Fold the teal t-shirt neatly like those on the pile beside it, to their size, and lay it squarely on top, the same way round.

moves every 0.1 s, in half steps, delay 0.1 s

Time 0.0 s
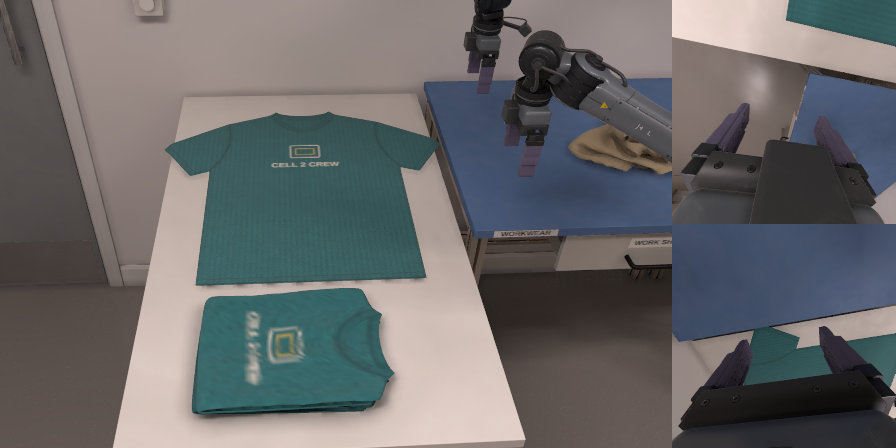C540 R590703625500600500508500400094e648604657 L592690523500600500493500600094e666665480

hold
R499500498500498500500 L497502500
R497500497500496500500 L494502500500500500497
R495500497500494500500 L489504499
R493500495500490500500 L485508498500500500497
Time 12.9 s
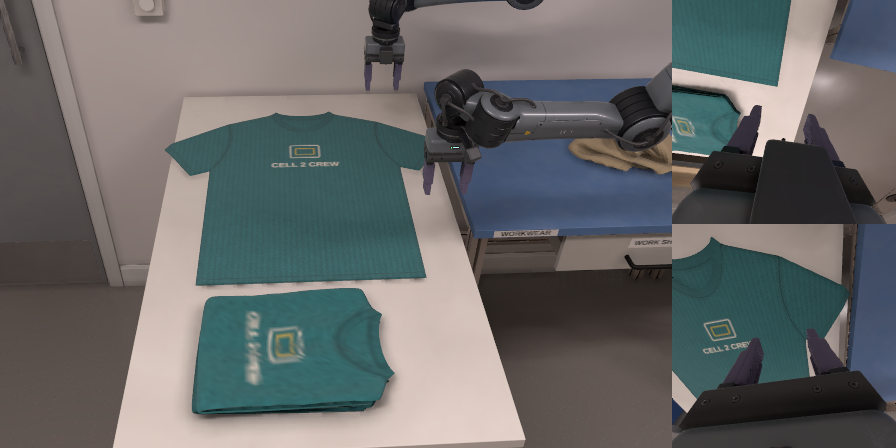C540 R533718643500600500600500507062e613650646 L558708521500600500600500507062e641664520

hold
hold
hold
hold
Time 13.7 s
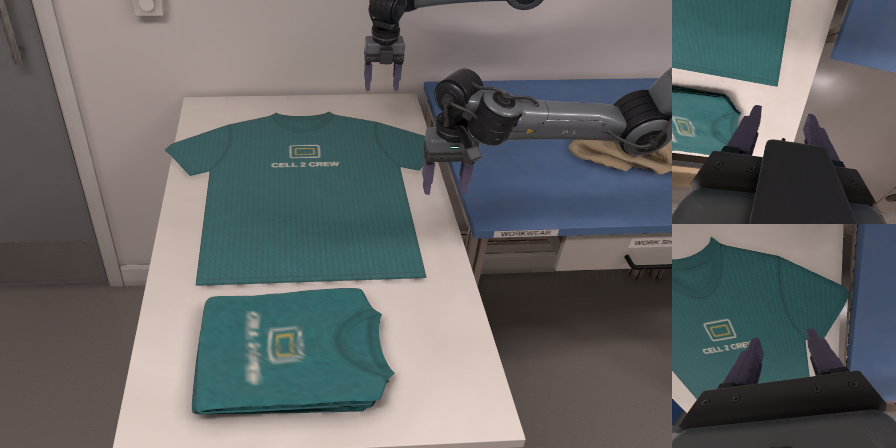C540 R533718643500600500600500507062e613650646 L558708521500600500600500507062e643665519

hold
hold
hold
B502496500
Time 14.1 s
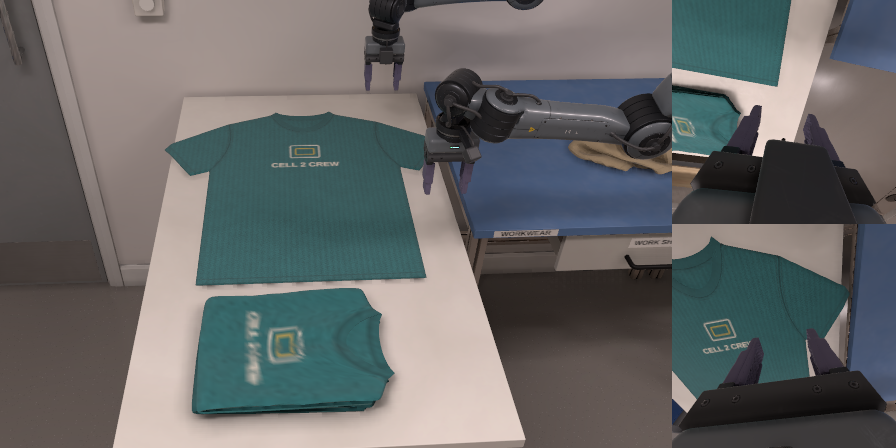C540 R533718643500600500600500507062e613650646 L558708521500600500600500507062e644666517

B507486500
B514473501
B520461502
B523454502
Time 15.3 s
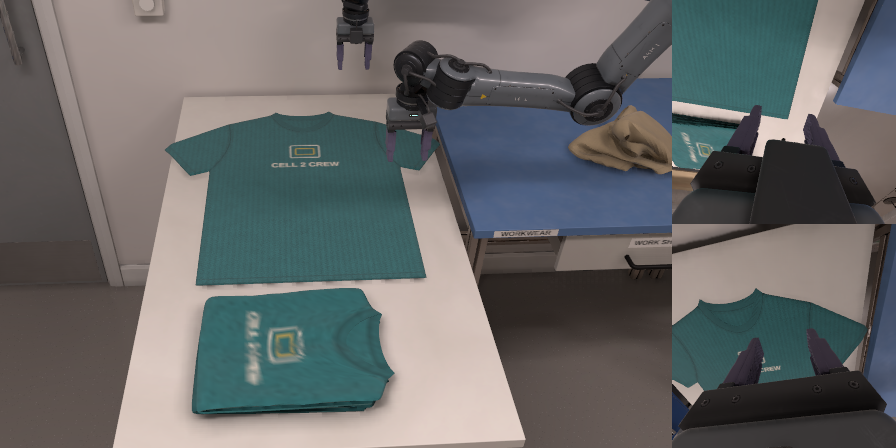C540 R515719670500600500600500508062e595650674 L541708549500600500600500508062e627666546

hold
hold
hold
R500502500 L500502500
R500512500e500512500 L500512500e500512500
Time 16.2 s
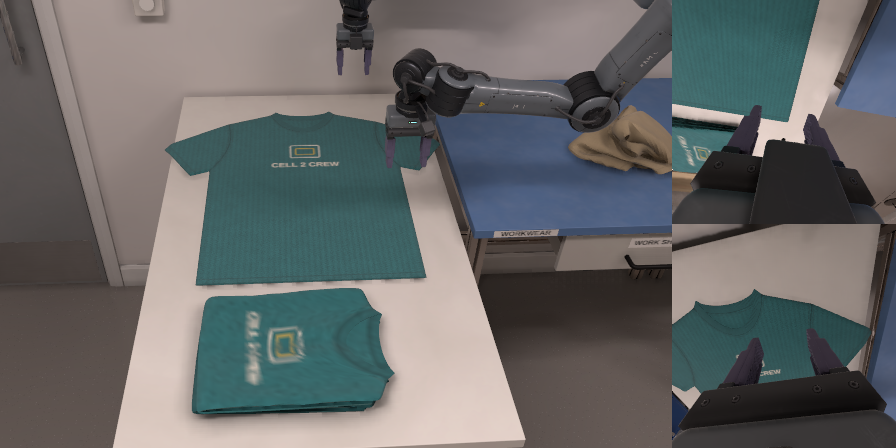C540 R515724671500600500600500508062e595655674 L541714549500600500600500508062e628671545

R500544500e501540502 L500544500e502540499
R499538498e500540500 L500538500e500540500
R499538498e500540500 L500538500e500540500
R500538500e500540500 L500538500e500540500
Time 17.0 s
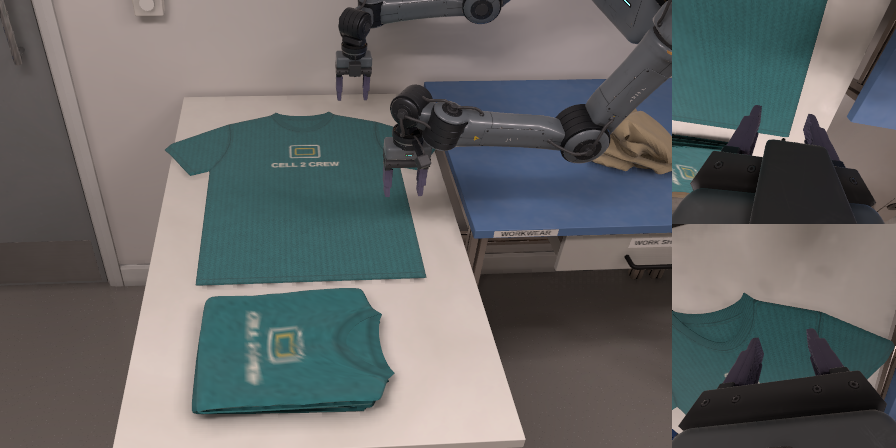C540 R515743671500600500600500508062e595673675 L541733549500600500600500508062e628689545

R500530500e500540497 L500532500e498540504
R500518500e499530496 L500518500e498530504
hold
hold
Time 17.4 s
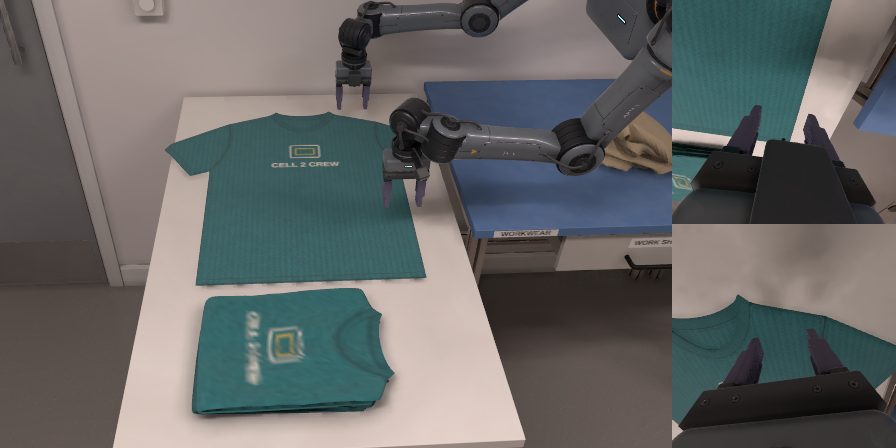C540 R515750671500600500600500508062e595681674 L541739549500600500600500508062e628697546

hold
hold
hold
R500504500 L495502491
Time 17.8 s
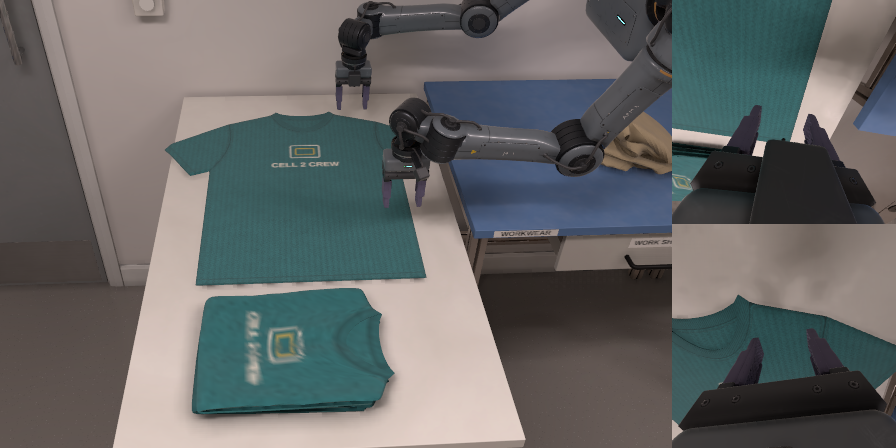C540 R515749671500600500600500508062e595681674 L541739549500600500600500508062e628697546

R500506500 L490504479
R500508500 L484506464
R500510500 L478508453
R500510500 L475512445
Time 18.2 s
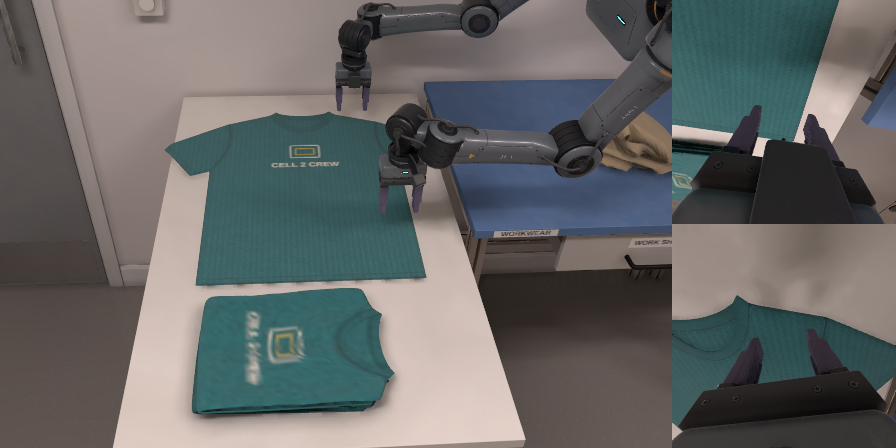C540 R515751671500600500600500508062e595681675 L539740543500600500600500508062e626697544

R500512500 L474516443
R501514502 L475520445
R501514502 L476522449
R500514500 L479524455
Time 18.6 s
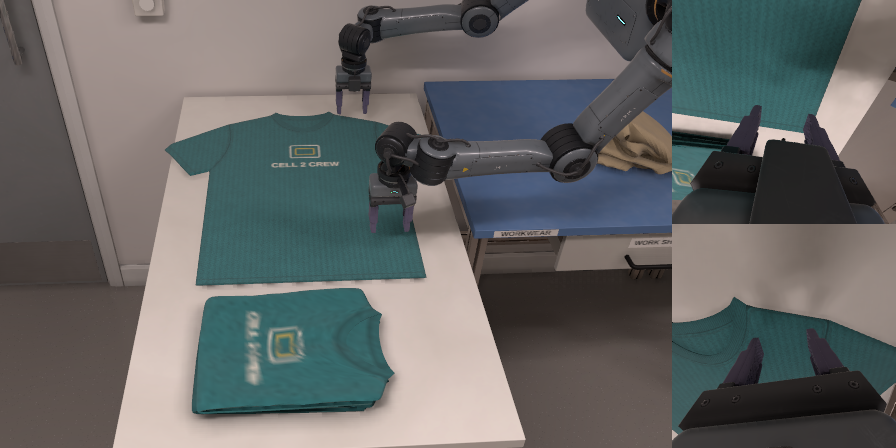C540 R515754671500600500600500508062e595681675 L533744531500600500600500508062e621695536

R500514500 L480524459
R500512500 L484528464
R501512502 L485530468
R501514502 L489534475
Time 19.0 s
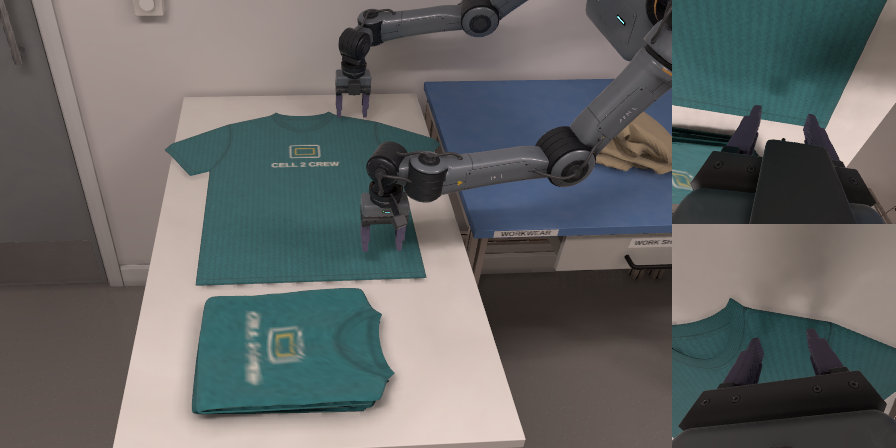C540 R515756671500600500600500508062e596681676 L529750523501600500600499508062e616692529

R501514502 L490534479
R501512502 L494534484
R500510500 L495528488
R500508500 L498522494
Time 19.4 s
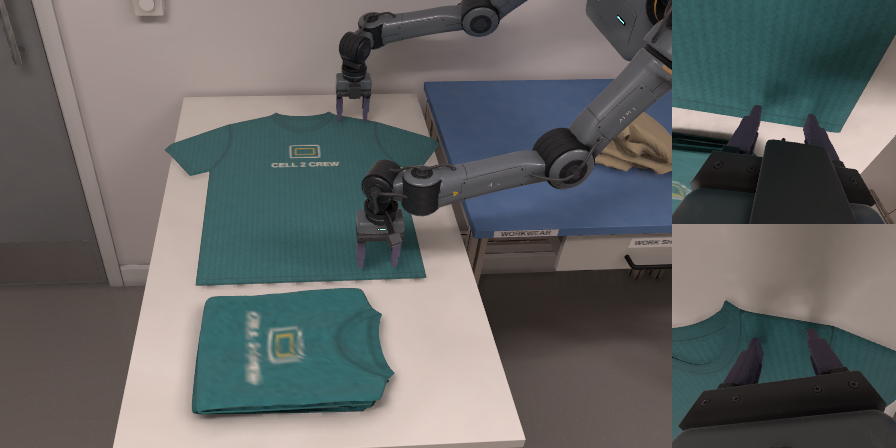C540 R515759671500600500600500508062e596681676 L527758518500600500600500508062e614689524

R500504500500502500500 L499514498
L500508500
R500502500
hold
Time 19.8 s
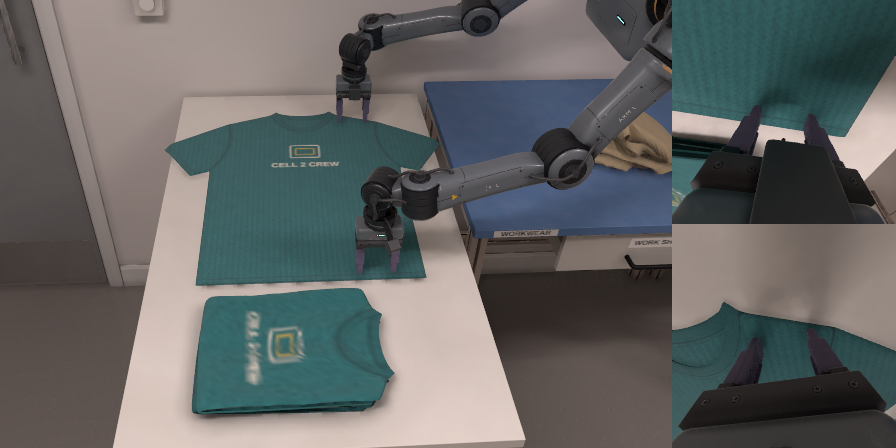C540 R515760671500600500600500507062e596681676 L527760518500600500600500508062e613689523

hold
hold
R500502500 L500502500
R500506500 L500506500
R500508500 L500506500
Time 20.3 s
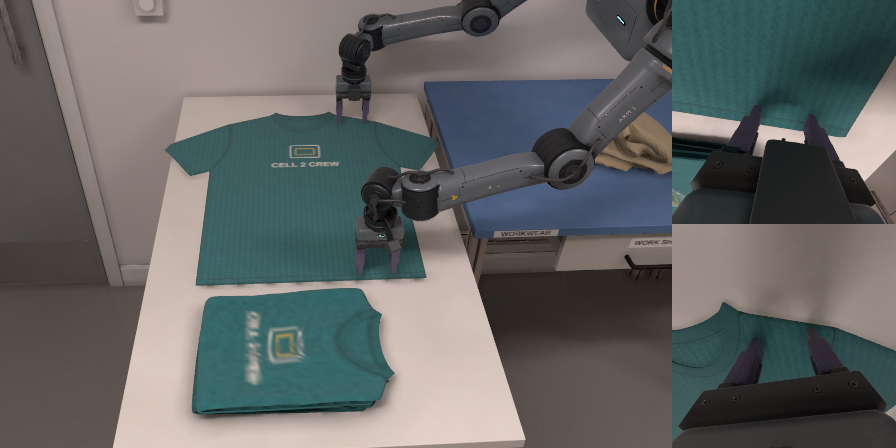C540 R515761671500600500600500507062e595681676 L527761518500600500600500508062e613689522

R500508500 L500506500
R500508500 L500506500
R500508500 L500508500
R500508500 L500508500
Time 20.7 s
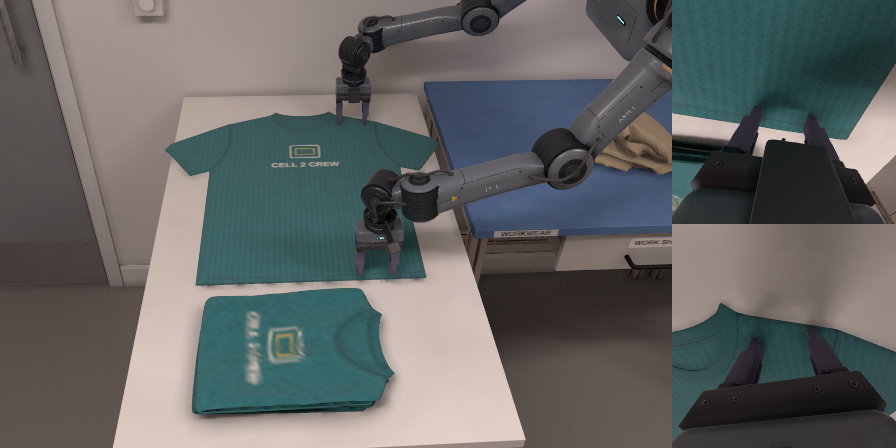C540 R515762671500600500600500507062e595680676 L527762518500600500600500508062e613688522

R502510499 L500508500
R503510500
L503508500
R506508500
hold
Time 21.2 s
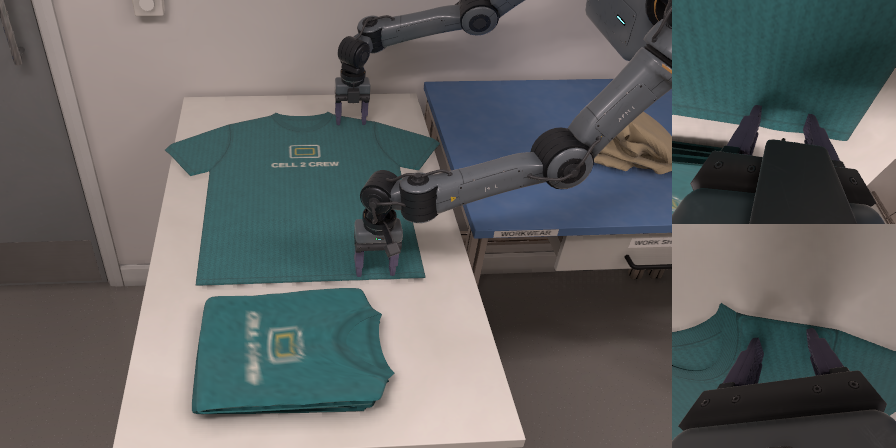C540 R515762671500600500600500507062e595680676 L526762518500600500600500508062e612688522

hold
L503506500
hold
R504508499500500500493 L503506500500502500493
hold
L503506500500500500500
hold
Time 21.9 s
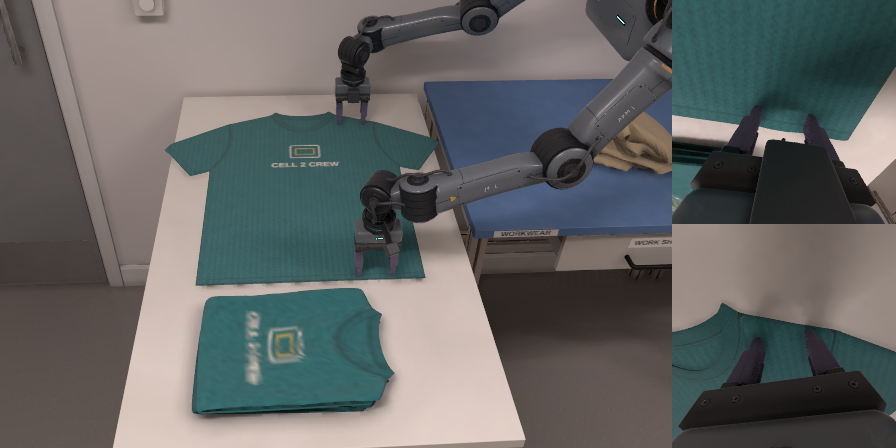C540 R515762671500600500600500507056e595680676 L526762518500600500600500507060e612688522

hold
hold
R506508500502500499494 L506508500500500500494
hold
R506508500500500500493 L504506499500500500493
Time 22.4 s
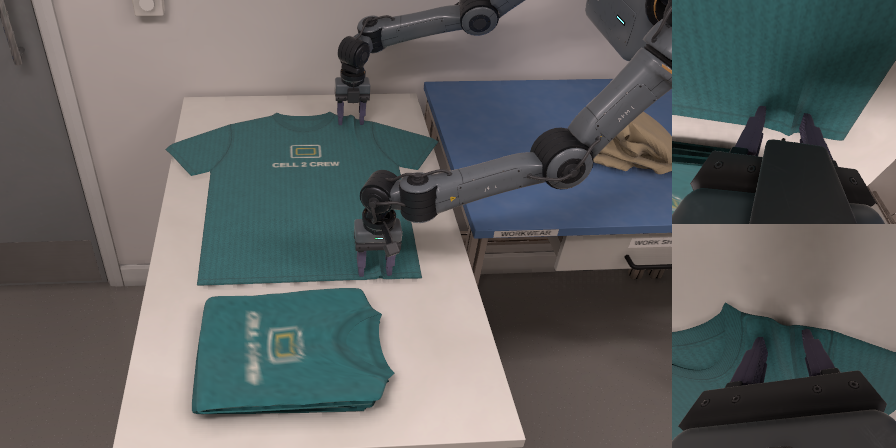C540 R515762671500600500600500507050e595680676 L526762518500600500600500507050e613688522

hold
L504508499
R506510500
R506510500502500499494 L506508500502500499494
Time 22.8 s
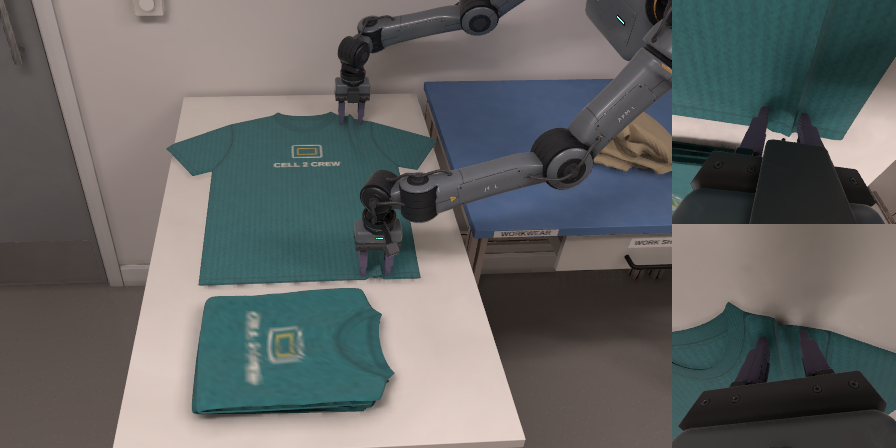C540 R515762671499600500600501507043e595680676 L526762518500600500600500507043e613688522

L506506500
R507508499500500500493 L506506500500500500493
hold
L504508499
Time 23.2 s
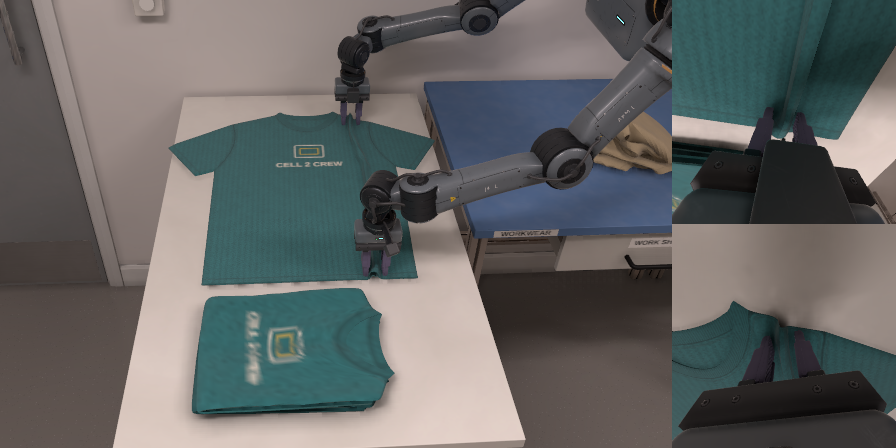C540 R514762671499600500600501507031e595680676 L526762518500600500600500507031e612688522

R507510499
R507510499500500497495 L506508500500500500494
hold
R507510499500500500493 L504506499500500500494
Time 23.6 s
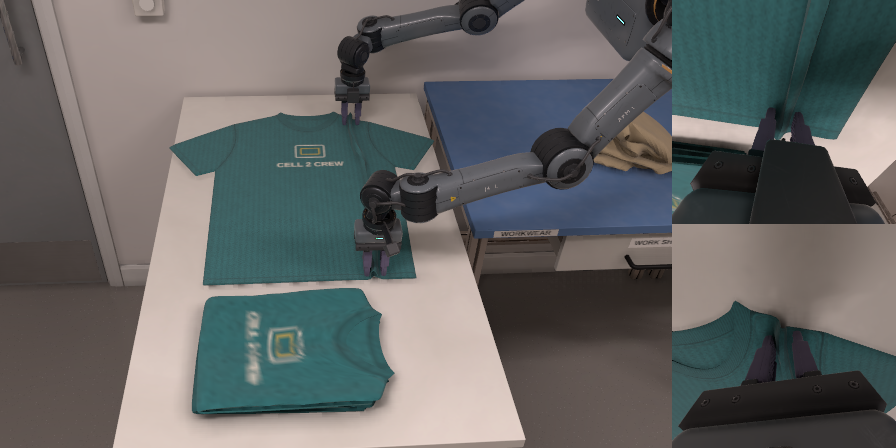C540 R514762671500600500600500507026e595680676 L526762518500600500600500507025e613688522

hold
hold
L506508500
R508512501500500497494 L506508500502500499493
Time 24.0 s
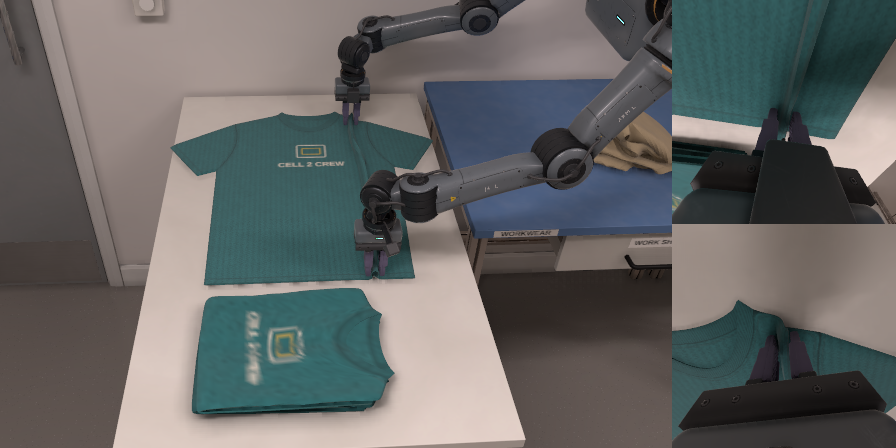C540 R514762671499600500600501507019e595680676 L526762518499600500600501507020e613688522

hold
hold
R508510501
R508510501502500499495 L506506500499500498496
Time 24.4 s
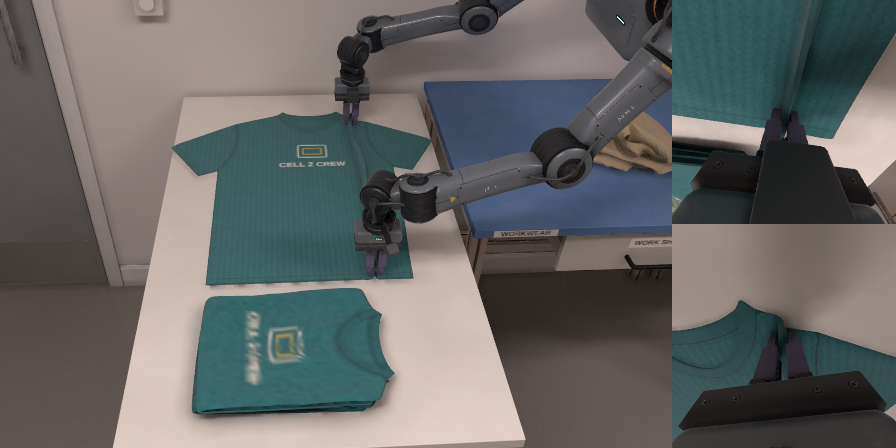C540 R514762671500600500600500507014e595680676 L526762518500600500600500507013e612688522

L506508500
R508510501500500500495 L504508499500500500495
R508510501500500500495
R508512501 L507508499
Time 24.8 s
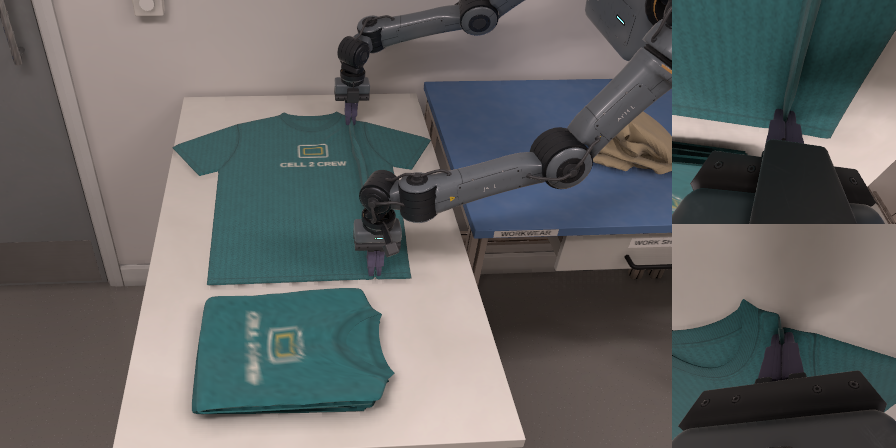C540 R514762671499600500600501507005e595680676 L526762518500600500600500507005e612688522

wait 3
R508508501 L507506499
R508502501 L507500499500500500500
R506494500501500502500 L504492499500500503500
R503486500501500504500 L502484499500500506500
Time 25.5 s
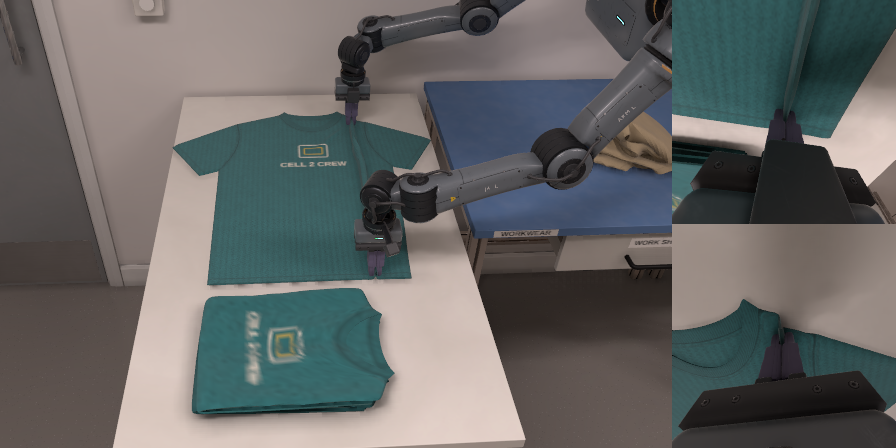C540 R515762671499600500600501507005e595680677 L526762518500600500600500507005e613688522

R498476501500500506500 L499476498500500506500
R496468501498500507500 L496468498500500506500
R493464501498500507500 L493462498499500508500
R493460501500500506500 L493460498499500508500
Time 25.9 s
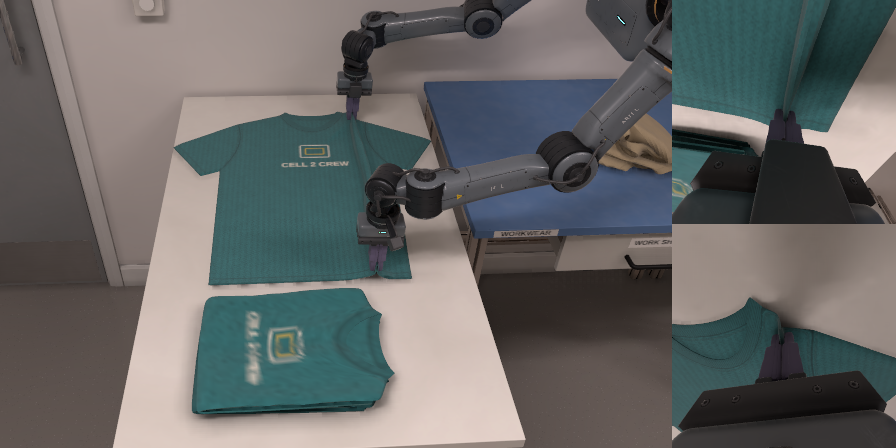C540 R515757671495600500600505507005e598683677 L526757517495600500600505507005e616690523

R493458501501500507500 L492458499498500507500
R490456501499500508500 L489456499498500507500
R489454499498500507500 L490456498501500507500
R487454501498500507500 L490454498501500507500
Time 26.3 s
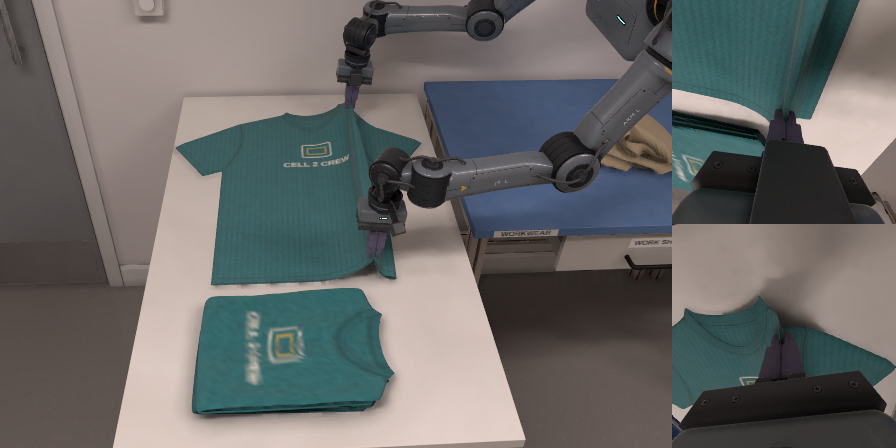C540 R513748671489599500599511507005e600684677 L524747517489599499599511507005e617692525

R486454499501500507500 L487454498498500507500
R486452499501500507500e496502477 L485454498498500507500
R486452499498500507500e496504469 L485452498499500508500
R484452500498500507500e495504467 L485448498499500508500
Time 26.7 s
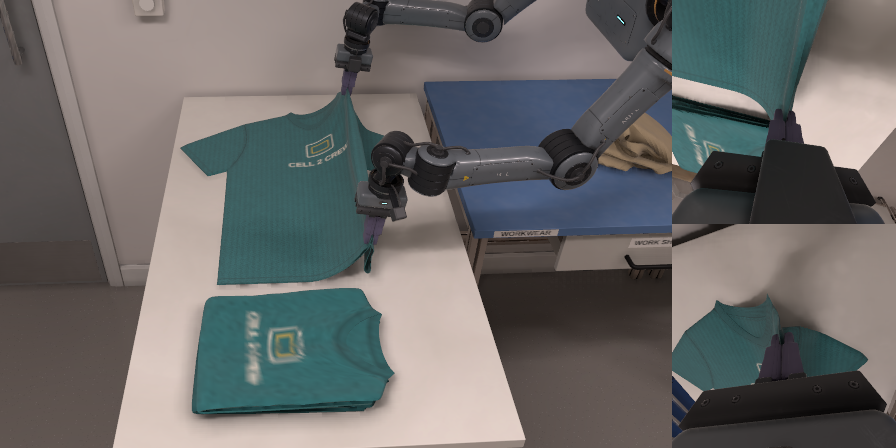C540 R510737671483599499598517507005e599684674 L522737517484599499598516507005e617692527

R482450500501500507500e494502468 L483448499499500508500
R480448499501500507500e493498471 L480448499499500508500
R480446499499500508500e492496473 L479448497498500507500
R480446499499500508500 L480448499498500507500
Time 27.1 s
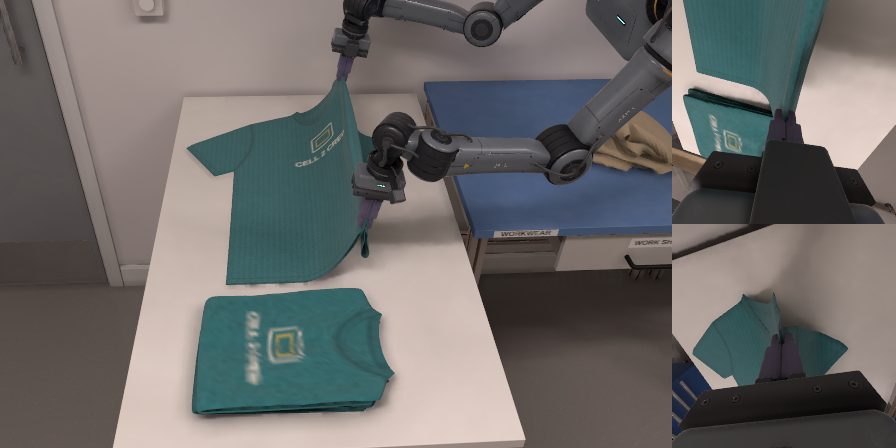C540 R506726671478598498597522507005e597684666 L518726516477597498597523507005e614690529

R479448500501500507500 L477446499499500508500
R477446499501500507500e487490482 L477448499499500508500
R477450499501500507500 L479450497499500508500
R480454496499500508500 L482454497501500507500
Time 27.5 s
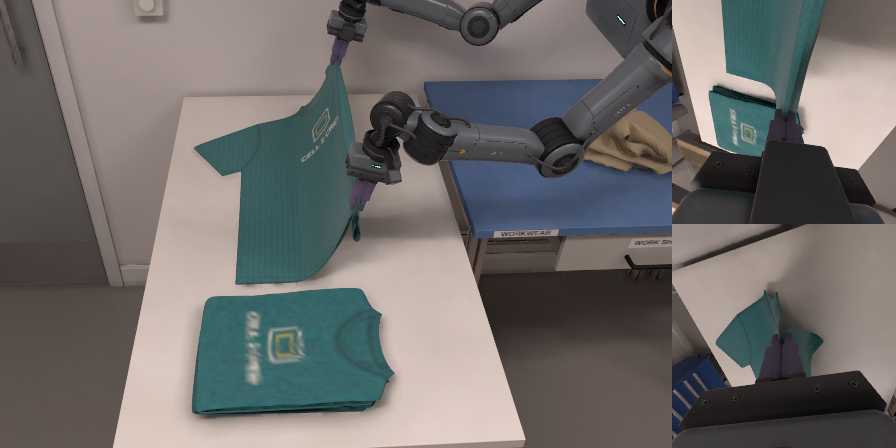C540 R502714671473596498596527507005e594682661 L513714516472596498596528507005e610687531

R484462500501500507500 L483462499500500506500
R487470501500500506500 L486470499498500504500
R489478499 L490478498498500504500
R492484499500500503500 L493484498
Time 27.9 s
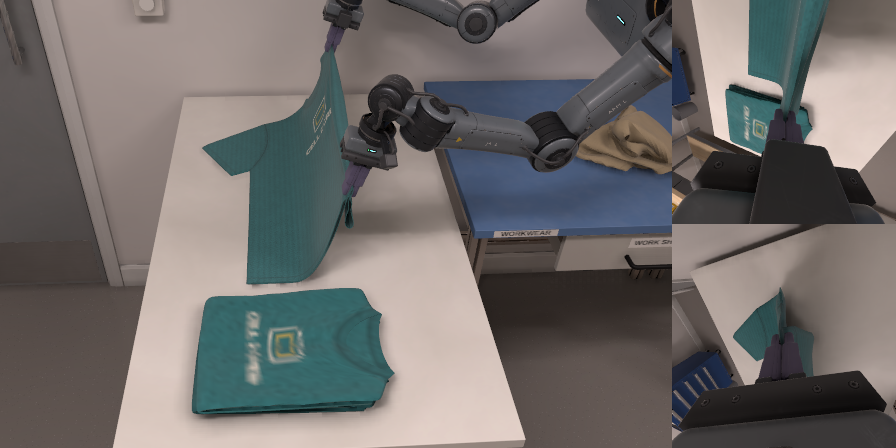C540 R498706671468595498594532507005e592679660 L510706516468595497594532507005e607685531

hold
hold
L500500500
R500500500
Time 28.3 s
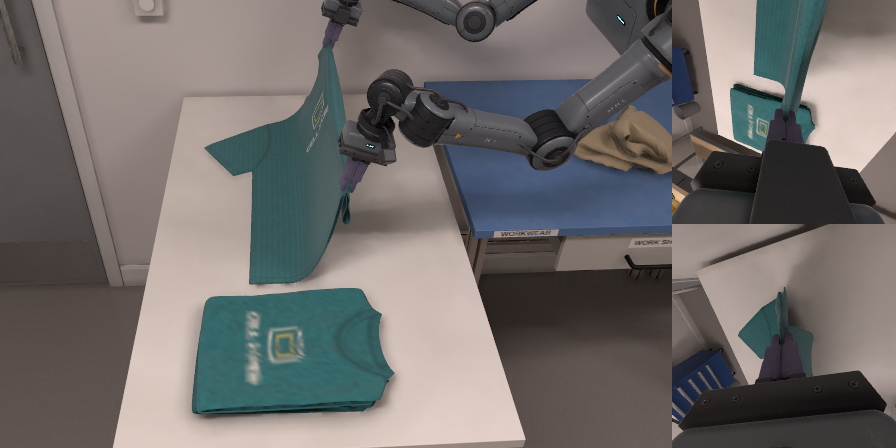C540 R497704671467594498594533507005e591679660 L509704516467594497594533507005e606684531

hold
L500500500
hold
hold
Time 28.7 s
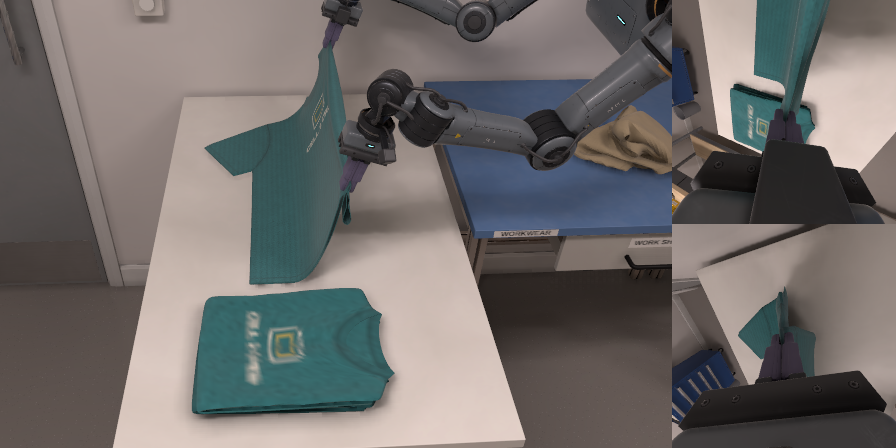C540 R497704671467594498594533507005e591679660 L509703516467594497594533507005e606684531

hold
hold
hold
hold
